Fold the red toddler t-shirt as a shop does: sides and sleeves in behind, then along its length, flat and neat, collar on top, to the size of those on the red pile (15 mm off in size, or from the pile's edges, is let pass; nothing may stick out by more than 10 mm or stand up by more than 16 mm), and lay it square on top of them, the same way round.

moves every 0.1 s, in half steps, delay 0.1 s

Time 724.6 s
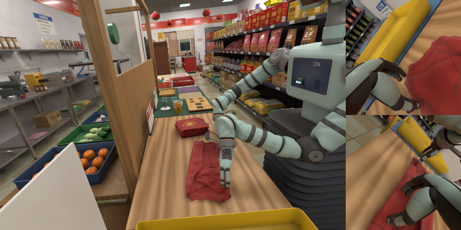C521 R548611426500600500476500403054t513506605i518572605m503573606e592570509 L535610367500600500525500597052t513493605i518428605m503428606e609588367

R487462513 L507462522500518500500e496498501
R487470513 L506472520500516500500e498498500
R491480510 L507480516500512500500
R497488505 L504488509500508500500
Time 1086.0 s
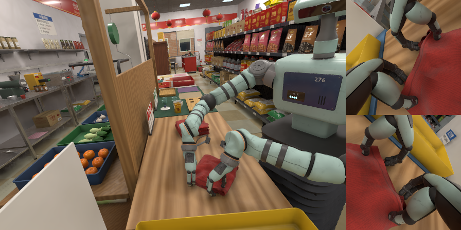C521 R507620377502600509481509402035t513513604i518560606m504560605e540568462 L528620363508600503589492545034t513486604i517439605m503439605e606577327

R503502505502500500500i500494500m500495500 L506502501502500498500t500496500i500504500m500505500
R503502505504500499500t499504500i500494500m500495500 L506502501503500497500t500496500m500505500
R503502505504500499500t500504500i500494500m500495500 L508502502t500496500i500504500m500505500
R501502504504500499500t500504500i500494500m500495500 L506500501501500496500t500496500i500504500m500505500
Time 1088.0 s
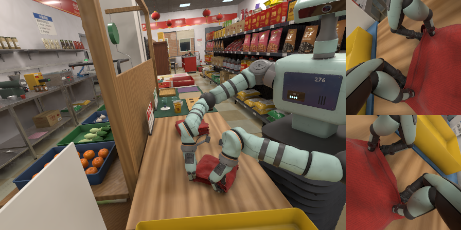C521 R507620380504597522481523404002t513526605i518540605m506541605e539565458 L530620364521597510587477544001t513473605i518459605m504461606e605576329

hold
Lm500510494
hold
hold
Li499516492
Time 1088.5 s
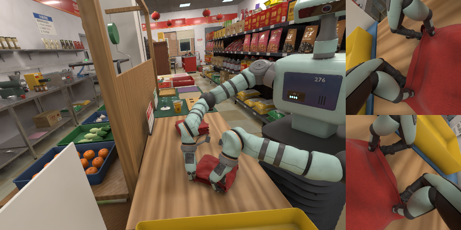C521 R507620380504597522481523404002t513526605i517539605m506541605e539565458 L530620364521597510587477544000t513473605i517459605m503461606e605576329

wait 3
R502496502 L502498498500500502500
R502492502496500501500 L504492501499500506500
R503486503494500501500 L504486501498500508500
R505478503492500500500 L506480501496500509500
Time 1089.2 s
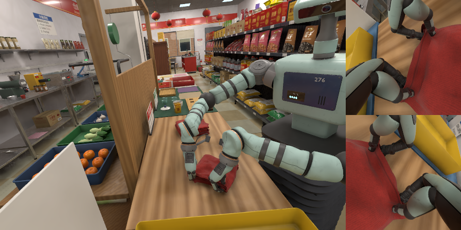C521 R507620380504598520481521404002t513526605i517539605m506541605e539565460 L530619364518598509588479544000t513472605i517458605m503461606e606576328

R505474503489502502500 L507476504496500509500
R505472505489500504500 L507474504496500509500
R505474505491500502500 L505474503496500509500
R505478505492500500500 L505478503496500507500
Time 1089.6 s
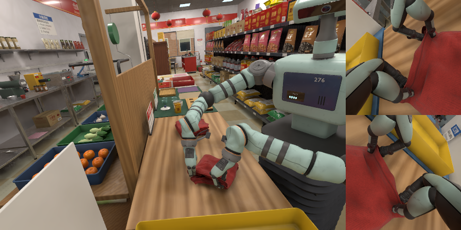C521 R508614381502599513480513403002t513526605i518540605m506541605e538564465 L531614364511599506589488544000t513472605i517458605m503461606e607576326

R505482503494500501500 L505482503497500505500
R503486503496500501500 L505486503497500503500
L504492501
hold
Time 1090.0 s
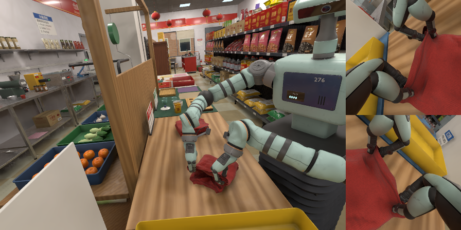C521 R508612382502600509480509402002t513526605i518540605m506541605e539564468 L531612365508600504589491545000t513472605i517458605m503461606e607576326

hold
R501504496498502498500 L503504497503498503500
R499512496497502495500 L501512494505498505500
R499518496497502497500 L501516494503498505500
R499518496 L501516496503498503500
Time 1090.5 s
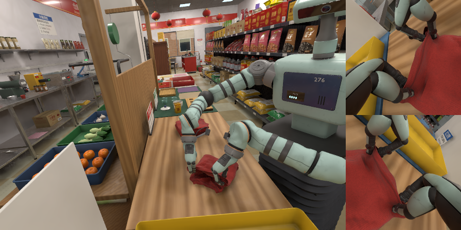C521 R507614381505600507479508403002t513526605i518540605m506541605e539566467 L531614364505600506589492546000t513472605i517458605m503461606e608578325

R501516496 L500516498
R503516497 L500516498
R502510498500500500500 L500510498
hold
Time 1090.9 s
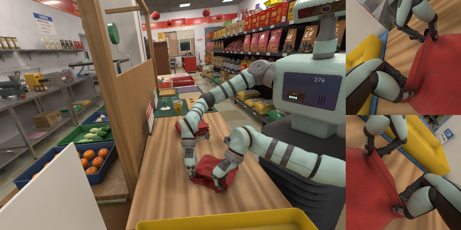C521 R507618380505600507479508403002t513526605i518540605m506541605e540567466 L531618364505600507588492546000t513472605i517458605m503461606e609579326

hold
hold
R502496502t502523491i498487493m498494496 L504498501t502477491i499513494m501505496
R503496507500500498500t501507497i500505500m498507500 L505498503t501494497i501496500m500490500
R503496505t500488500i500526502m499525501 Lt500514500i500478501m499474501
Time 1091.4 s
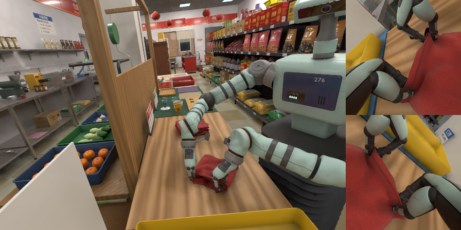C521 R507618381505600507479508403003t513527604i518541605m504543605e540567466 L531618364505600507588492546001t513471604i518457606m502459605e609579326

R502494500t500480500i501531500m499528500 L502494500t499522500i500470500m500474500
R503494497t500478501i499526499m499522500 L500494498t499523501i499475499m501482500
R503494495t500488500i499512498m499511499 L498494498t500513500i500487499m502488499
R501496494 L498496498t500504499i500497499
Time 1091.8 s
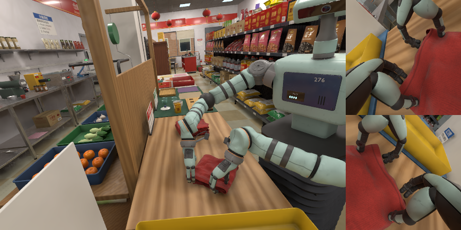C521 R507618380506600507479508403051t513508605i518572605m503570606e540567466 L530618364505600507589492546049t513492605i518428605m503433606e609579326

R501496494 L498496498t500501500
R501494494i500500501 L497494497m500498500
R501494494 L497494497500500498500
R503496495502500500500i500499500 L497496497
